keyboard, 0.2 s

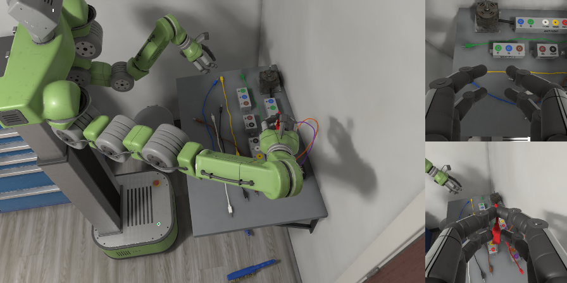R 134 776 583, 11 42 90, 99 0 -13, 0, tips 18 -4 147, 18 6 147, -18 11 146, -18 -11 146. L -69 1033 1092, 56 82 8, 13 0 -99, 25, tips 18 20 147, 18 -20 147, -18 -20 147, -18 20 147. Base. Camera 1246, -5 82 56, 100 6 0

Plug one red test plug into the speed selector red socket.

R> d1 s1
